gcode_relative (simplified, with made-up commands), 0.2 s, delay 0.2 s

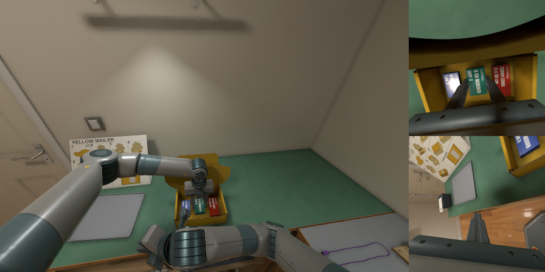R 349 205 121, 25 68 -69, -25 -64 -72, 0. L 558 14 17, 0 0 -100, 10 -100 0, 50. Base. Camera 145 -1 685, 86 -2 -52, -2 -100 0

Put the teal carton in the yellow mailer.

T2 G91 G1 X0.0 Y0.0 Z0.0 A0.0 B0.0 C0.0 S60.8
